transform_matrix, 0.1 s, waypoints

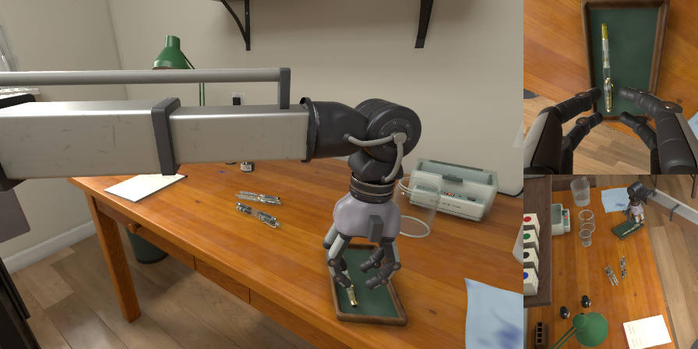R 648 510 54, 0 0 -100, 86 51 0, 20, tips 18 -18 146, 18 18 146, -18 19 146, -18 -19 147. Camera 727 137 392, -54 74 -41, 81 59 -1
matrix: -0.508 0.862 0.000 0.648 0.862 0.508 -0.001 0.510 -0.001 0.000 -1.000 0.054; gripper: 0.020; thumb: 0.018 -0.018 0.146; index: 0.018 0.018 0.146; middle: -0.018 0.019 0.146; ring: -0.018 -0.019 0.147

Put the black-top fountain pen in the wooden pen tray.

matrix: -0.513 0.858 0.005 0.649 0.858 0.513 0.000 0.510 -0.002 0.005 -1.000 0.054; thumb: 0.018 -0.018 0.147; ring: -0.018 -0.018 0.147
